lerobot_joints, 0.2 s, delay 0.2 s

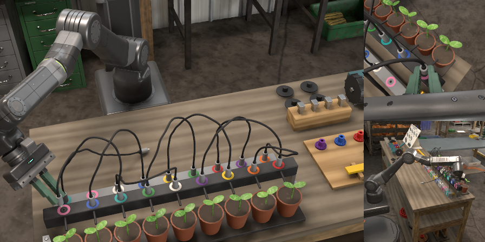R joints 31 54 27 40 88 -73, 733 -292 152, 47 46 -75, 71 -71 1, 12. Torso joints 279. Base. Camera 1504 -178 1056, -71 18 -68, 26 97 -1
{"j1.pos": 30.7, "j2.pos": 53.9, "j3.pos": 26.6, "j4.pos": 39.8, "j5.pos": 87.5, "j6.pos": -73.5, "grip.pos": 11, "t1.pos": 278.8, "forward.pos": 0.0, "left.pos": 0.0, "turn_left.pos": 0.0}

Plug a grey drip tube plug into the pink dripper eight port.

{"j1.pos": 30.8, "j2.pos": 53.8, "j3.pos": 28.0, "j4.pos": 40.6, "j5.pos": 86.3, "j6.pos": -73.8, "grip.pos": 0, "t1.pos": 278.8, "forward.pos": -0.1, "left.pos": -0.1, "turn_left.pos": 0.0}
